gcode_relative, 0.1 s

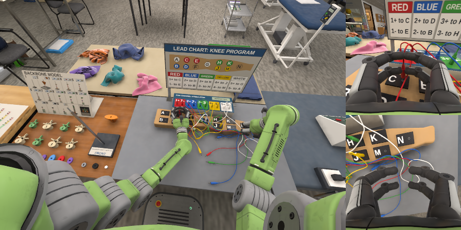R 490 -361 895, 25 -5 -97, -18 -98 0, 20, tips 19 -17 131, 18 18 131, -18 18 131, -18 -18 130. L 635 26 862, 99 17 0, 17 -99 0, 0, tips 18 6 131, 18 -5 130, -18 -9 129, -18 10 129. Base. Camera 105 7 1543, 57 6 -82, 11 -99 0

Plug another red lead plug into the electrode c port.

T1 G91 G1 X0.0 Y0.0 Z0.0 A0.0 B0.0 C0.0 S19.3
T2 G91 G1 X0.0 Y0.2 Z-0.5
